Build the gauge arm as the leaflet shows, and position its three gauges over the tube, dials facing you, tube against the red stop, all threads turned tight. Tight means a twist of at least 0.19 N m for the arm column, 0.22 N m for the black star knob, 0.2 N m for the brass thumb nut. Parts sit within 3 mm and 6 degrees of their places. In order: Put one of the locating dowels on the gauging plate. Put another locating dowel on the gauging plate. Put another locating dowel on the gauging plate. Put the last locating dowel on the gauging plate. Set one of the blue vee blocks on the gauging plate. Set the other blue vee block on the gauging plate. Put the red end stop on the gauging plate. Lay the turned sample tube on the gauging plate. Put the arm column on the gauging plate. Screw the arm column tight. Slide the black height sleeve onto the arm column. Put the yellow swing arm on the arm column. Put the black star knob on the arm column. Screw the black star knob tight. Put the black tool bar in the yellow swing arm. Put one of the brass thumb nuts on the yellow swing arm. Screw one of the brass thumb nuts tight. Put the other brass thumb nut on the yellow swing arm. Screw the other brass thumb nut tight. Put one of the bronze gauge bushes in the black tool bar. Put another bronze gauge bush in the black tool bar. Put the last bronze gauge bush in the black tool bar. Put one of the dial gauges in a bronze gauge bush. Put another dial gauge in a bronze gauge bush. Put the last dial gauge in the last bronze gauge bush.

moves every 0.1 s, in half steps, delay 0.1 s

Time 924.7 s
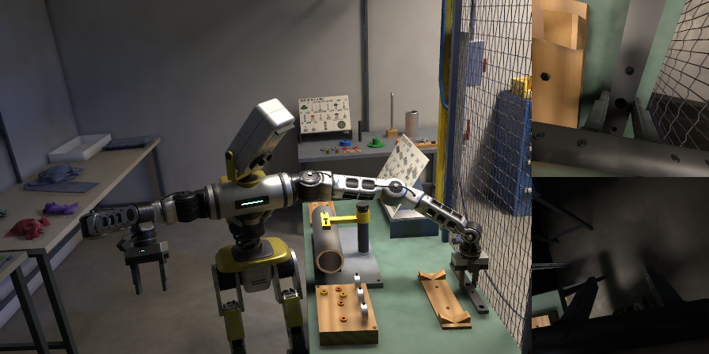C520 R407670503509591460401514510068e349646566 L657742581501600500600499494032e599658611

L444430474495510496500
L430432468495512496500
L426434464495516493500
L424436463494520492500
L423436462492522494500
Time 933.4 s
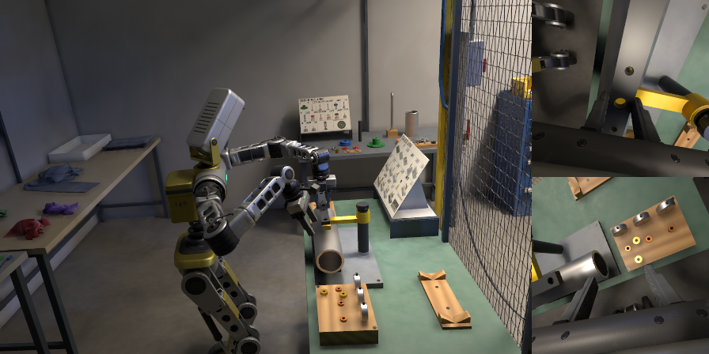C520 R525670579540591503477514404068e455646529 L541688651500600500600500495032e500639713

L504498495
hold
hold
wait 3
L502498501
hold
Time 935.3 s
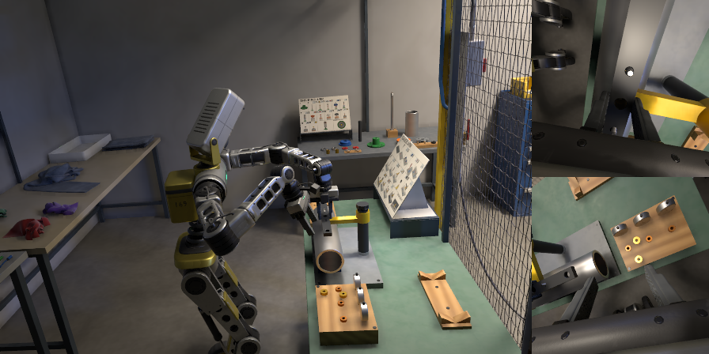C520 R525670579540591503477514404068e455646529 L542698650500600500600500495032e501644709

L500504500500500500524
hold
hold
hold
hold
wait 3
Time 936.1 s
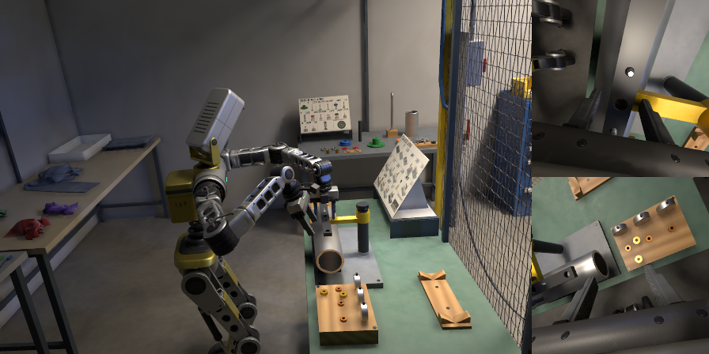C520 R525670579540591503477514404068e455646529 L542699650500600500600500495056e501645709

R500502500 L500496500
R503518500500494503500 L500480500
R505538497499488504500 L499462502500502500500
R508560494498480509500 L494446513501504498500
R508576494498472512476 L489438532504506498500
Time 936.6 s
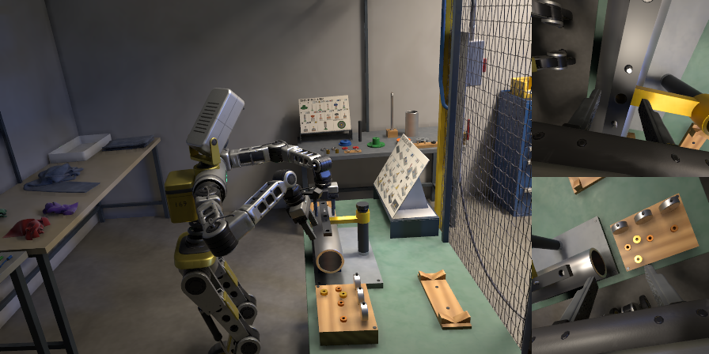C520 R526676578538592505483513402068e455647529 L541693650500600500600500494056e501642709

R507574495497466513500 L480448564504510498500
R504564495496464515500 L471464591505514497500
R505554497494466513500 L467476605505516494500
R504550495493466512500 L468482607506520492500
R502546494493464512500 L468484607511526491500
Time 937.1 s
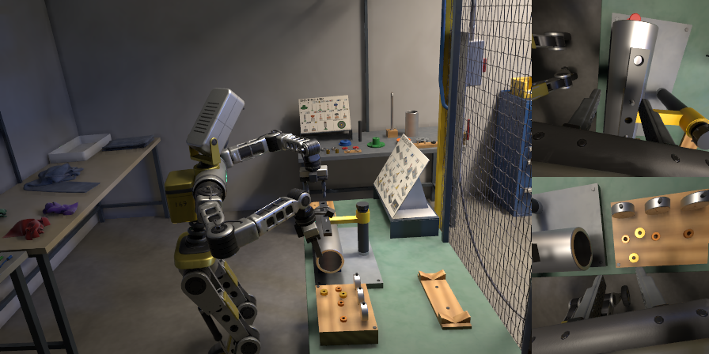C520 R528694577523597511513508401044e456649529 L535682671506600504598495482056e498635729

R502546494493464512500 L468484607512528489500
R504546493491466511500 L468486607510530488500
R505550494490466512500 L468486607509534486500
R505554494488466511500 L470484605509534486500
R506558492489466509500 L471484603509532486500
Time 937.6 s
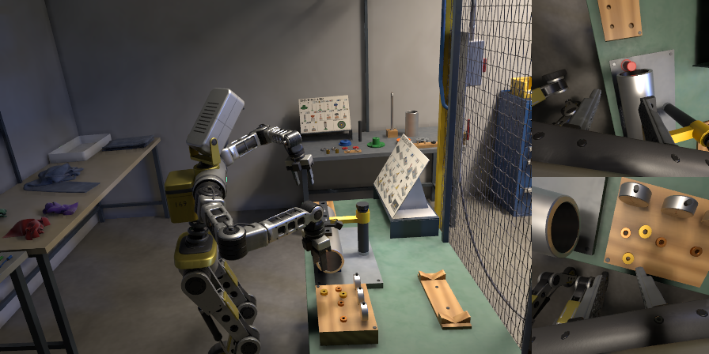C520 R529708575508599508544504410044e463652531 L526678700520598509588486454056e485634756

R506570490491466508500e527512512 L468484604507532485500e405506585
R508578491489468507500 L468484604504530485500
R505568494492478504500 L468484604505524488500
R503550497495488503500 L469484602503520490500
R501524498497494500500 L468484601502518491500
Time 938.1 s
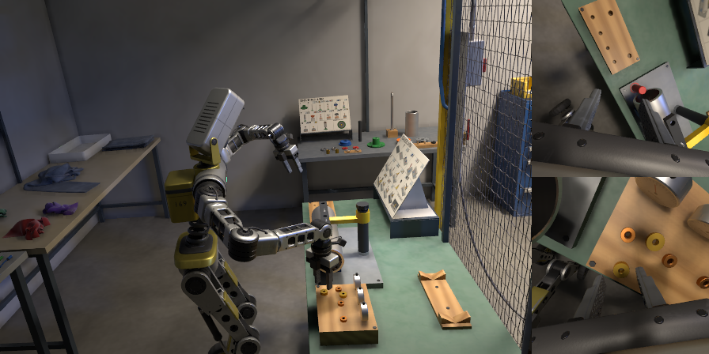C520 R530726573500600501566501425044e470657535 L517673729535593507570478432056e458638779

R500506500 L467486595502514494500
L475490573501508496500
L484492547500506497500
L494496523
R500500500
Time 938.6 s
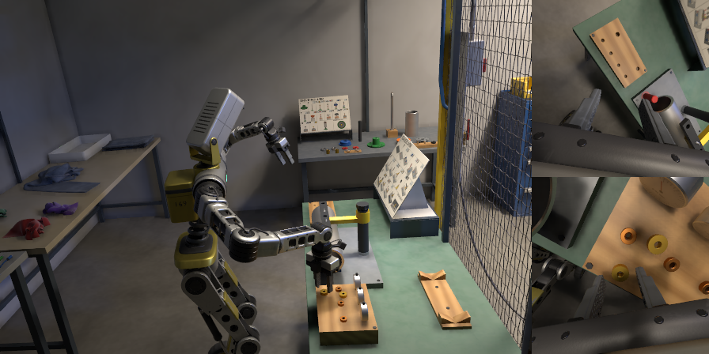C520 R530728573500600500568500426044e470658536 L510670748541591503561475425056e433644786

hold
hold
hold
R500512500
R498524499
R498526499
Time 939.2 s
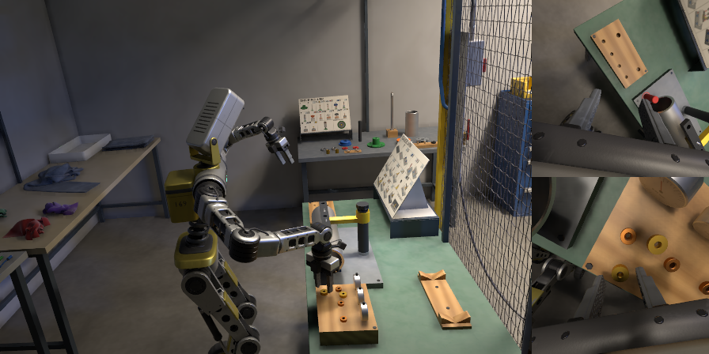C520 R530729573500600500567500426044e471658536 L510670748541591503562475425056e433644786

R500520500
R500510500
R500504500
hold
hold
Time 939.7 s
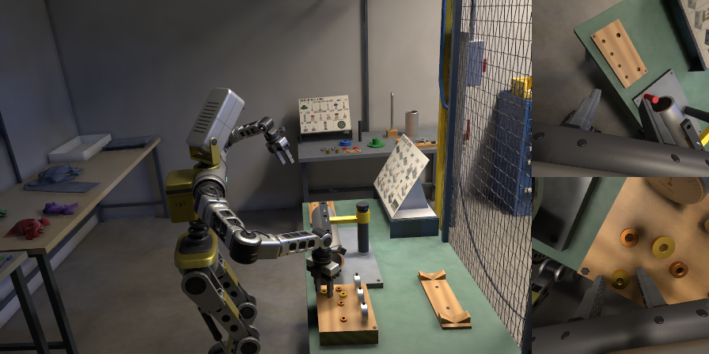C520 R530733573500600500567500426044e471659536 L510670748541591503562475425056e433644786

R500500500500500500469
hold
hold
hold
R500496500
R500482500
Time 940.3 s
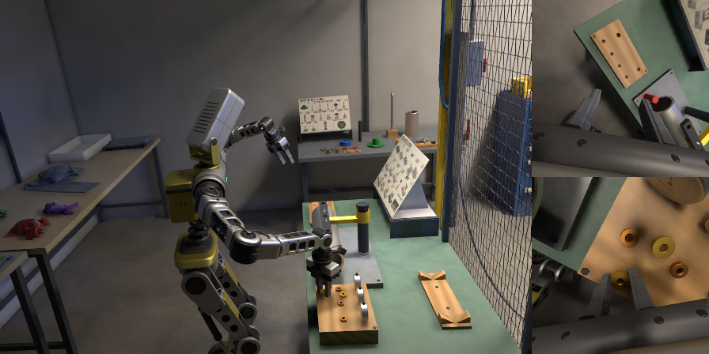C520 R530733573500600500567500426026e471659536 L510670748541591503562475425056e433644786

R502464504500496500500
R503438515500488500500
R504416529500480500500
R506410546500474500500
R508414556499470502500
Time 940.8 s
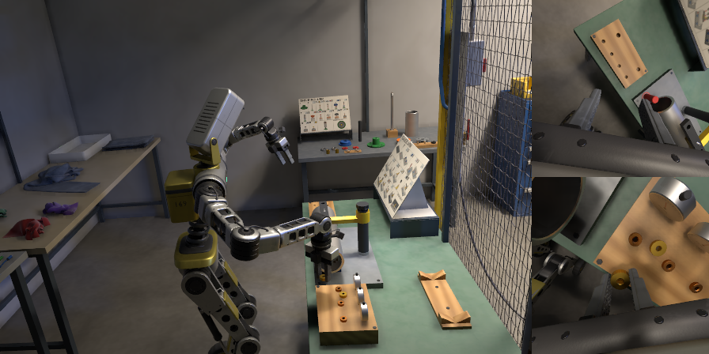C520 R531718577501600500575499434026e471656536 L510670748541591503562475425056e433644786

R510424560499466502500
R508434562502464501500e542482527
R508442559502464501500e541476526
R509448555500464500500e538480526 Le501502498
R507452550500464500500
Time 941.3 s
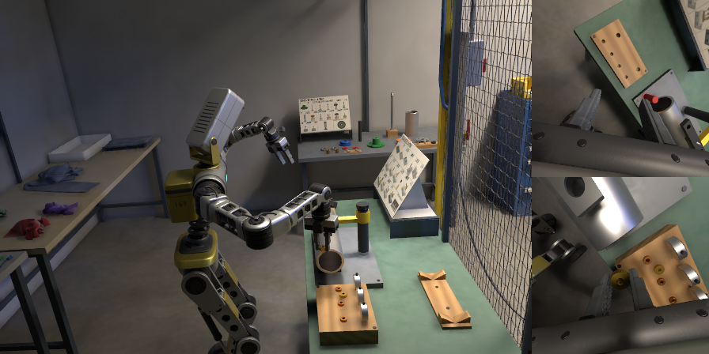C520 R533700592500600500591500459026e481651542 L510670748541591503562475425056e433644786

R507454548500464500500 L500498500
R506458546500462500500
R507460548500462500500
R509464549500464500500
R509468552500464500500
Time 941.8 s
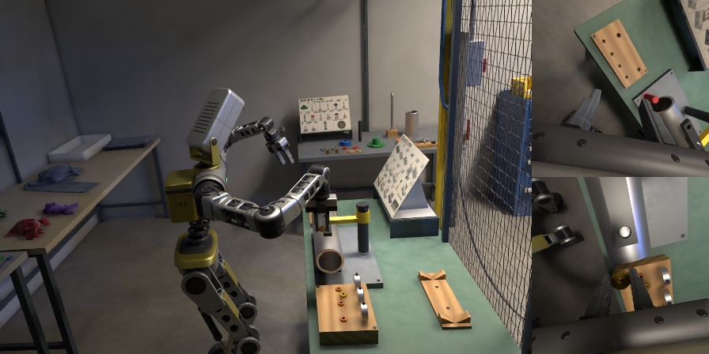C520 R535687607500600500600500497026e491647550 L510670748541591503562475425056e433644786

R508474556500464500500
R508478559501464498500e531478544
R509484565500464500500e527470543
R510490569500464500500e529478550
R512498576502464501500e532490561
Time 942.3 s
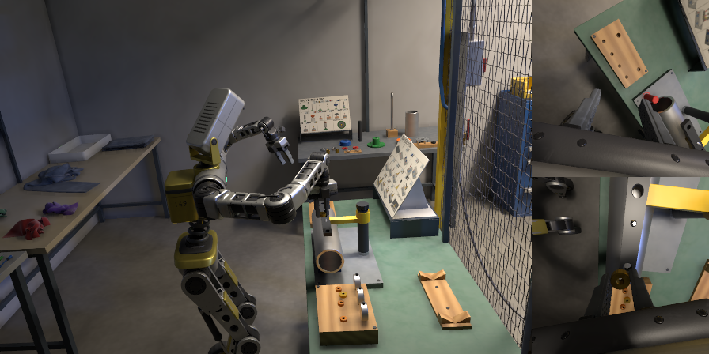C520 R537681623500600499595500531026e499642562 L510670748541591503562475425056e433644786

R513506581500464500500
R512516591501464498500
R513524597501466498500
R515526598500472500500
R514524592500478500500
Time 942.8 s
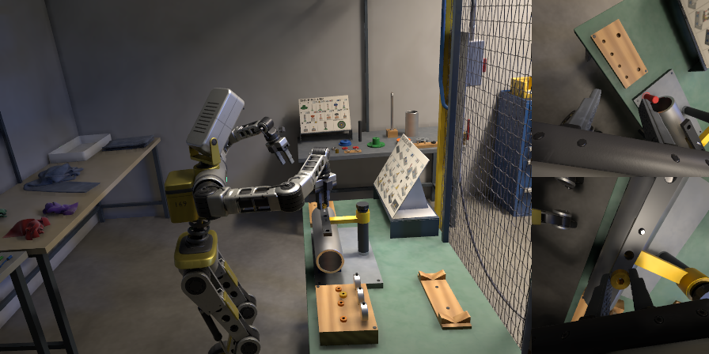C520 R540684647500600499580501560026e508642582 L510670748541591503562475425056e433644786

R511520571501484498500
R507514545501482498500
R503506521501450498500
R502502507501414498500
R500500500500396500500
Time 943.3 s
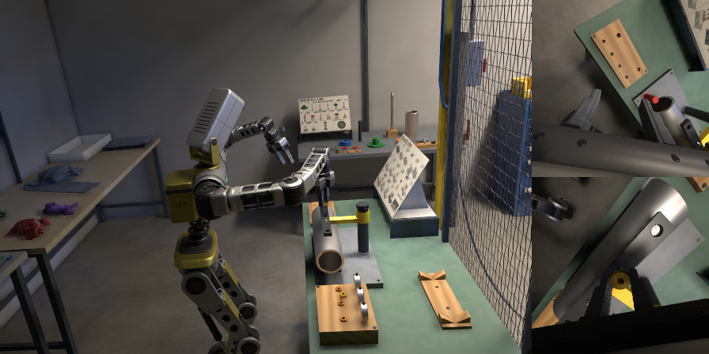C520 R542688661500600500555500584026e510643597 L510670748541591503562475425056e433644786

R498498499500392500500
R500498500500394500500
R500500500500394500500
R500500500499392502500
R500500500500400500500
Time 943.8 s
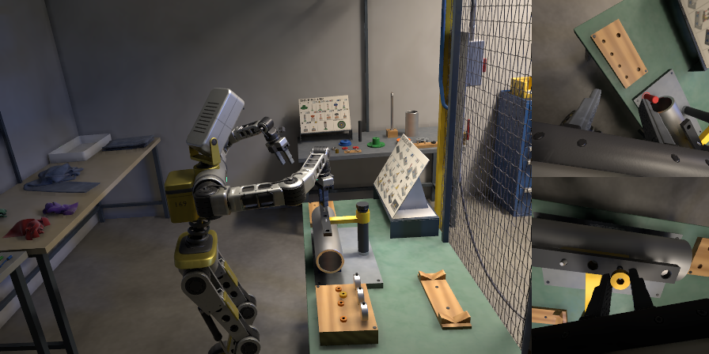C520 R542688661500600500468500595026e510643597 L510670748541591503562475425056e433644786

R500500500500438500500
R501500498500478500500
hold
hold
R500512500498500499500
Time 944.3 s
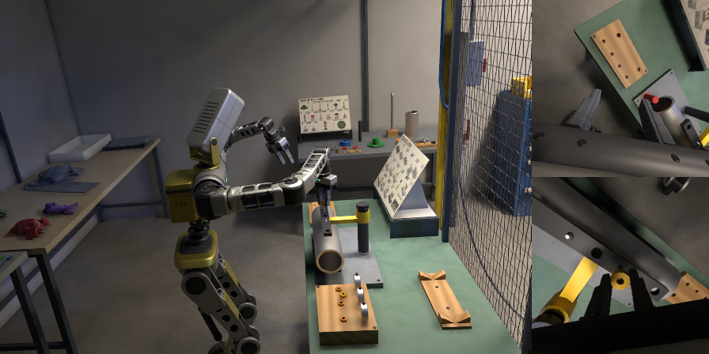C520 R542688661500600500428500569026e510644597 L510670748541591503562475425056e433644786

R500526500
R500528500
R500522500
hold
hold
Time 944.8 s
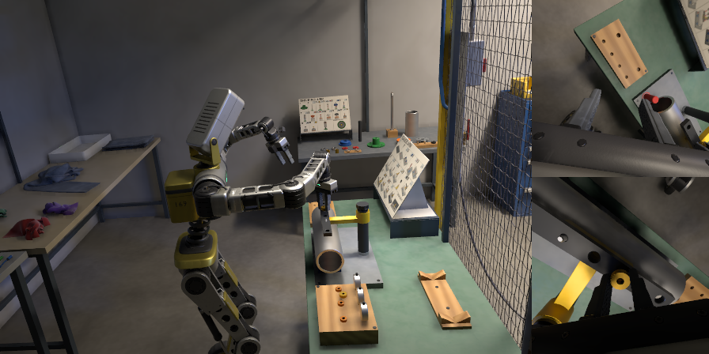C520 R543694661500600500428501569026e510646597 L510670748541591503562475425056e433644786

R499502502
hold
R499502502500506500500
R499502502500544500500
R499502502500584500500
R499502502500602500500
R499502502500604500500
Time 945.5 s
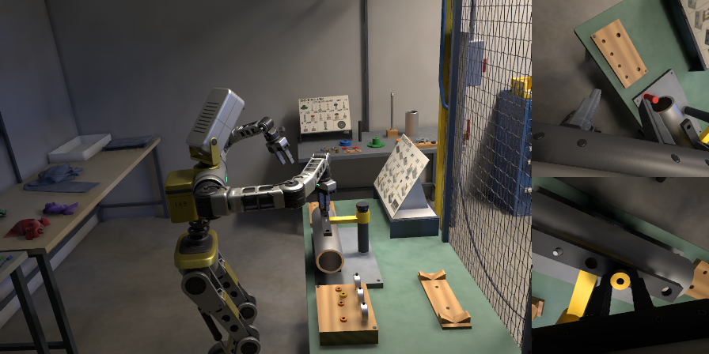C520 R543694661500600499453501588026e510646597 L510670748541591503562475425056e433644786

R499502502500606500500
R499502502500606500500
R499502502500606500500
R499502502500606500500
R499502502500604500500
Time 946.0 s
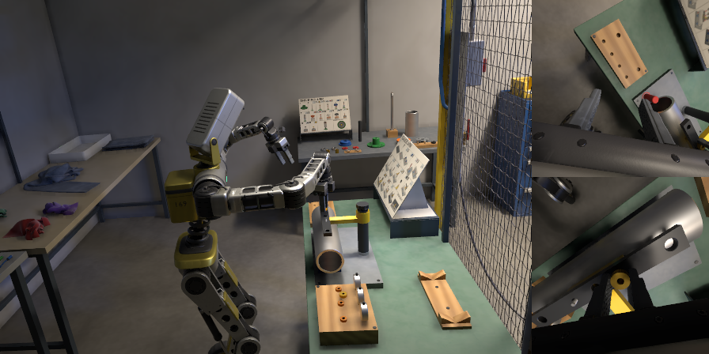C520 R543694661500600500548500588026e510646597 L510670748541591503562475425056e433644786

R499502502500604500500
R499502502500606500500
R499502502500606500500
R499502502500606500500
R499502502500606500500
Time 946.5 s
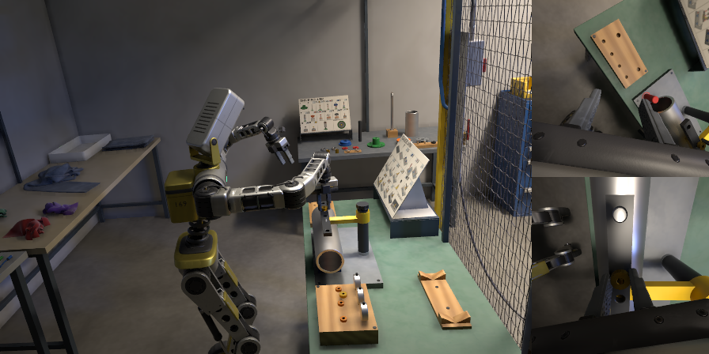C520 R543694661500600500598500518026e510646597 L510670748541591503562475425056e433644786

R499502502500606500500
R499502502500606500500
R499502502500606500500
R499502502500604500500
R499502502500604500500
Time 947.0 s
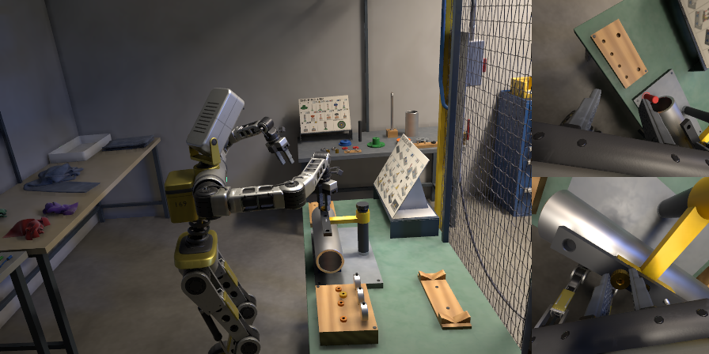C520 R543694661500600500561500421026e510647597 L510670748541591503562475425056e433644786

R499502502500606500500
R499500502500606500500
R499500502500606500500
R499500502500606500500
R499500502500606500500
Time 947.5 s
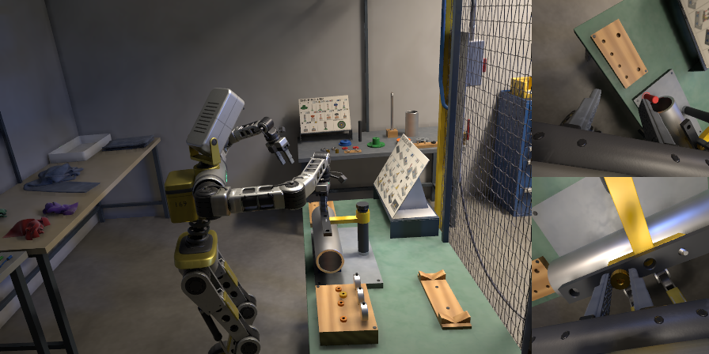C520 R543694661500600500468500405026e510647597 L510670748541591503562475425056e433644786

R499500502500606500500
R499500502500604500500
R499500502500604500500
R499500502500598500500
R499496502500562500500
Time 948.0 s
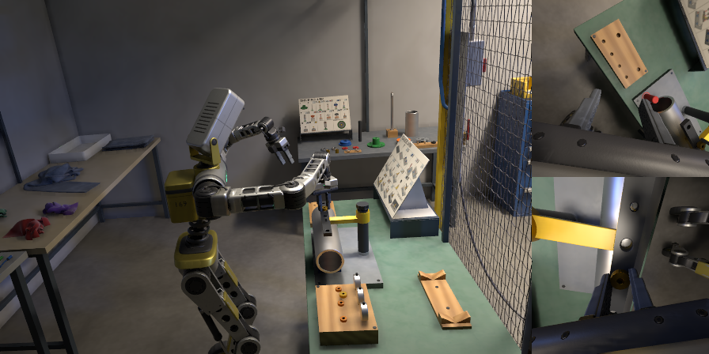C520 R543694661501600500403501475026e510647597 L510670748541591503562475425056e433644786

R499494502
hold
hold
R499494502500486500515
R499494502500466500511
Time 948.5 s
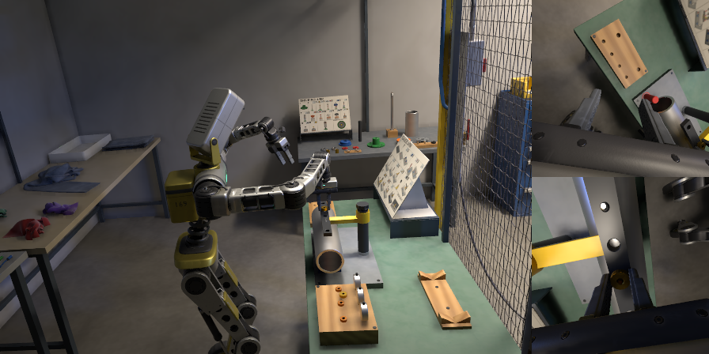C520 R543694661501600500400501502026e510647597 L510670748540591503562475425056e433644786

R500498500500436500500
R501502498500412500500
R501504498500400500500
R500502500500398500500
R500502500500398500500
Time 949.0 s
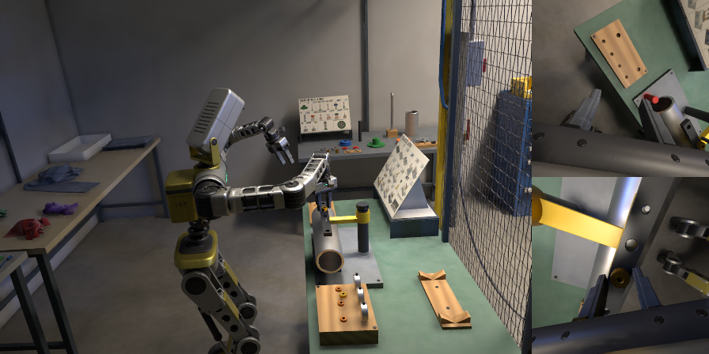C520 R542694661500600500418501442037e510647597 L510670748541591503562475425056e433644786

R500502500500398500500
R500500500500396500500
R500500500500396500500
R500500500500398500500
R500500500500398500500
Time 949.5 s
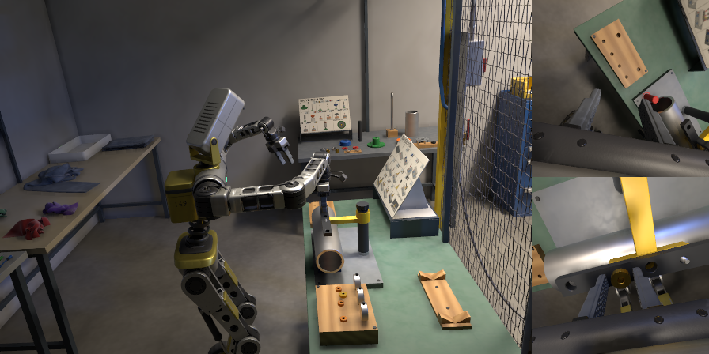C520 R542694661500600500492500400037e510647597 L510670748541591503562475425056e433644786

R500500500500398500500
R500500500500398500500
R500500500500398500500
R500500500500398500500
R500500500500396500500
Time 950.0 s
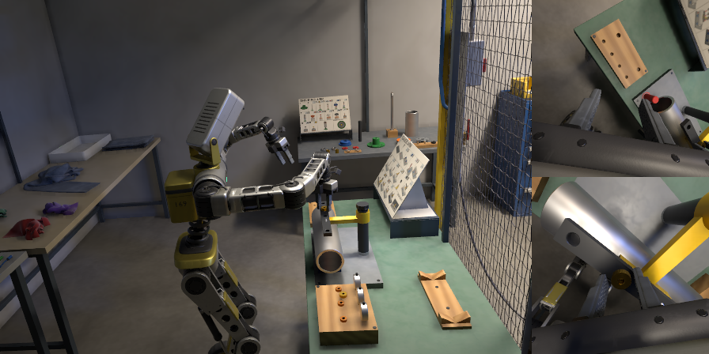C520 R542694661500600500583500444037e510647597 L510670748541591503562475425056e433644786

R500500500500396500500
R500500500500398500500
R500500500500398500500
R500500500500398500500
R500500500500398500500
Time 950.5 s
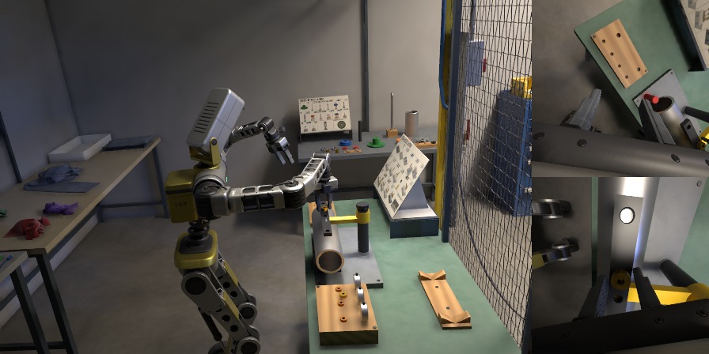C520 R542694661500600500593500537037e510646597 L510670748541591503562475425056e433644786

R500500500500398500500
R501500498500398500500
R501500498500396500500
R500500500500396500500
R500500500500398500500
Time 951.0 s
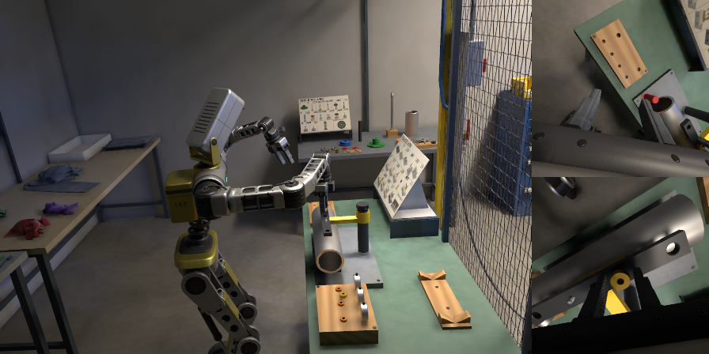C520 R542694661500600500532500595037e510646597 L510670748541591503562475425056e433644786

R500500500500398500500
R500500500500398500500
R500500500500404500500
R500500500500440500500
hold
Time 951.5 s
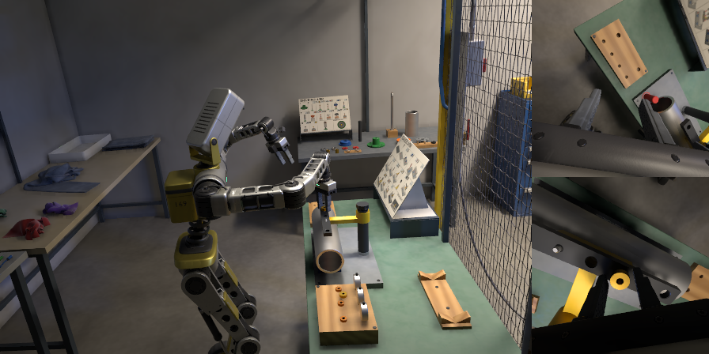C520 R542694661501600500434500575037e510646597 L510670748541591503562475425056e433644786

hold
hold
R500500500499514502476
R500500500499534502500
R500500500500562500500
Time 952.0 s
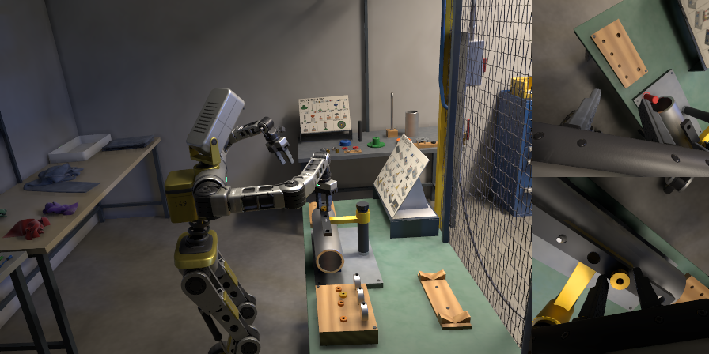C520 R542694661500600500430500571037e510646597 L510670748541591503562475425056e433644786

R500500500500588500500
R500500500500600500500
R499500502498602499500
R500500500500602500500
R500500500500602500500
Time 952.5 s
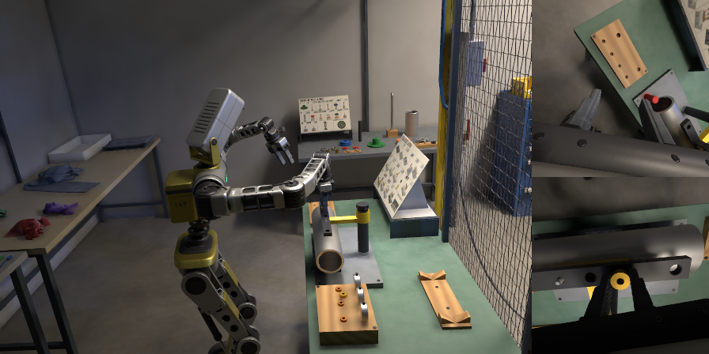C520 R542694661500600500501500600026e510646597 L510670748541591503562475425056e433644786

R500500500500604500500
R500500500500604500500
R499500502500602500500
R499500502500602500500
R499500502500602500500
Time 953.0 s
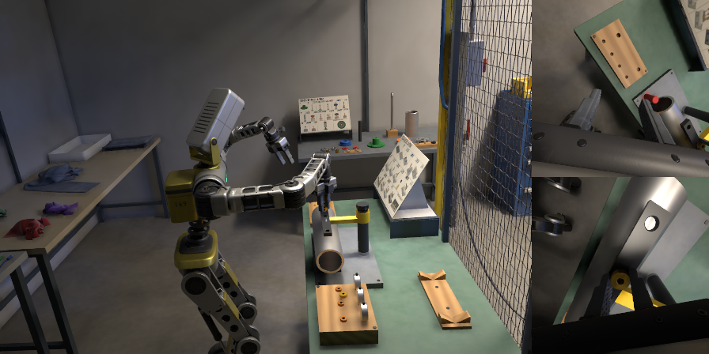C520 R542694661500600500583500555026e510646597 L510670748541591503562475425056e433644786

R499500502500602500500
R499500502500602500500
R499500502500604500500
R499500502500604500500
R499500502500602500500
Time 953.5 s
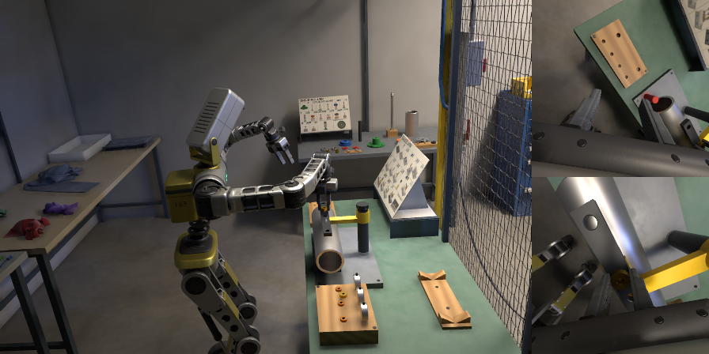C520 R543694661500600500593500463026e510646597 L510670748541591503562475425056e433644786

R499500502500602500500
R499500502500602500500
R499500502500602500500
R499500502500602500500
R499500502500604500500
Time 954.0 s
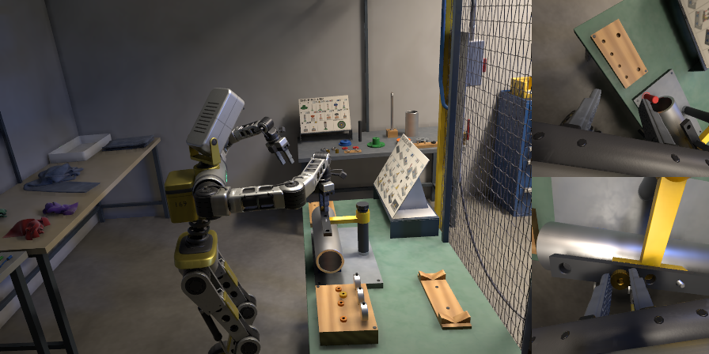C520 R543694661500600500532500405026e510646597 L510670748541591503562475425056e433644786

R499500502500604500500
R499500502500602500500
R499500502500602500500
R499500502500602500500
R499500502500602500500
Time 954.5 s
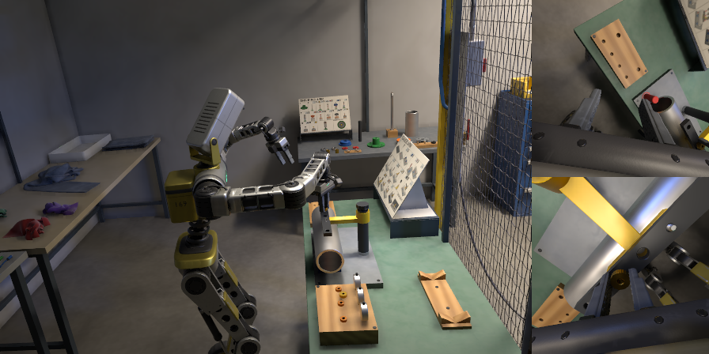C520 R543694661500600500432500427026e510647597 L510670748541591503562475425056e433644786

R499500502500602500500
R499500502500596500500
R499500502500560500500
R499500502500522500500
hold
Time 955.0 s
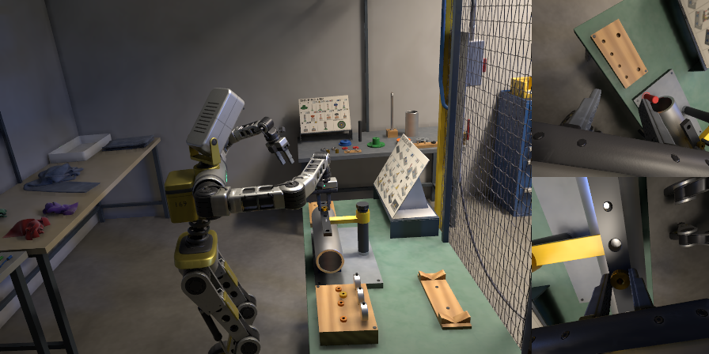C520 R543694661501600500400501501026e510647597 L510670748541591503562475425056e433644786

hold
R499500502500484500514
R499500502500464500511
R500500500500436500500
R501500498500412500500
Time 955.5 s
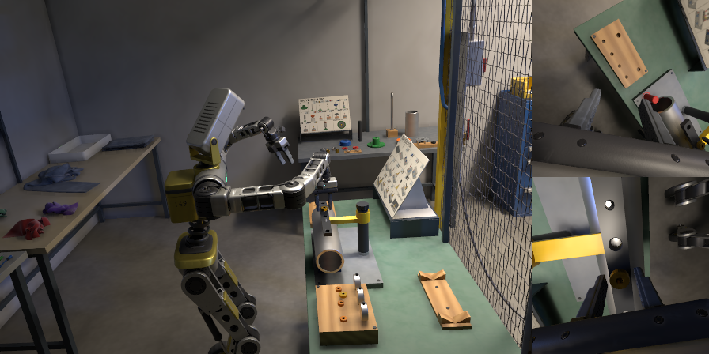C520 R542694661500600500400500495040e510647597 L510670748541591503562475425056e433644786

R501500498500400500500
R500500500500398500500
R500500500500398500500
R500500500500398500500
R500500500500396500500
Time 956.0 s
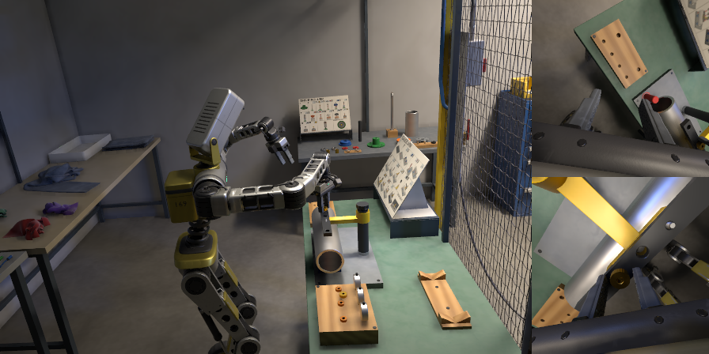C520 R542694661500600500438500421037e510647597 L510670748541591503562475425056e433644786

R500500500500396500500
R500500500500398500500
R500500500500398500500
R500500500500398500500
R500500500500398500500
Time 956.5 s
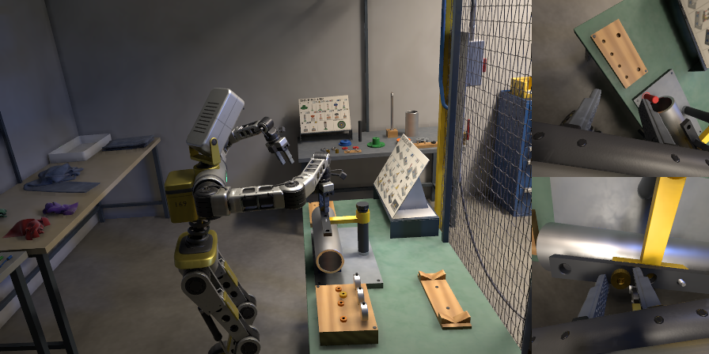C520 R542694661500600500539500408037e510647597 L510670748541591503562475425056e433644786

R500500500500396500500
R500500500500396500500
R500500500500398500500
R500500500500398500500
R500500500500398500500
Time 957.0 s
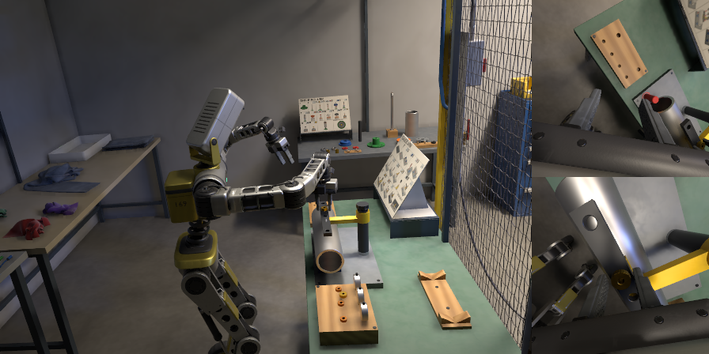C520 R542694661500600500598500480037e510646597 L510670748541591503562475425056e433644786

R500500500500398500500
R500500500500396500500
R500500500500396500500
R500500500500398500500
R501500498500398500500
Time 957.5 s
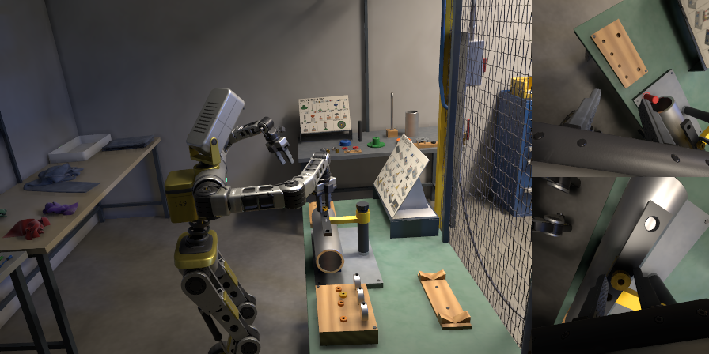C520 R542694661500600500572500570037e510646597 L510670748541591503562475425056e433644786

R501500498500398500500
R500500500500398500500
R500500500500398500500
R500500500499398502500
R500500500499396502500
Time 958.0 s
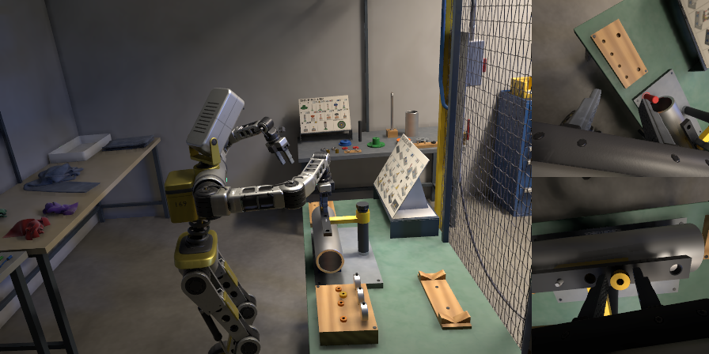C520 R542694661500600500493500600037e510646597 L510670748541591503562475425056e433644786

R499500502500404500500
R500500500500440500500
hold
hold
hold
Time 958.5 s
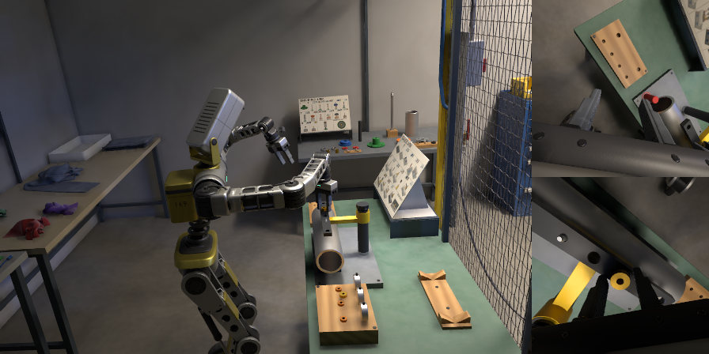C520 R542694661500600500427500568037e510646597 L510670748541591503562475425056e433644786

R500500500501514498476
R500500500501534498500
R500500500500562500500
R499500502499588502500
R499500502500600500500
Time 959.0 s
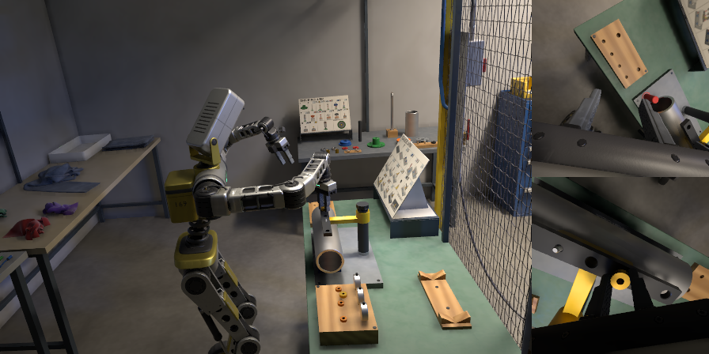C520 R543694661500600500447500585026e510646597 L510670748541591503562475425056e433644786

R499500502500602500500
R499500502500602500500
R499500502500604500500
R499500502500604500500
R499500502500602500500
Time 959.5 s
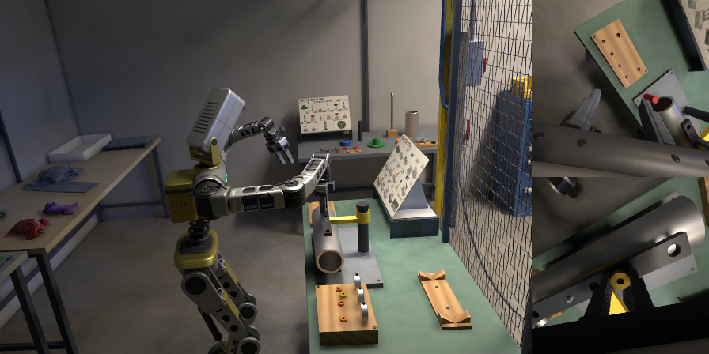C520 R543694661500600500529500596026e510646597 L510670748541591503562475425056e433644786

R499500502500602500500
R499500502500602500500
R499500502500602500500
R499500502500602500500
R499500502500604500500
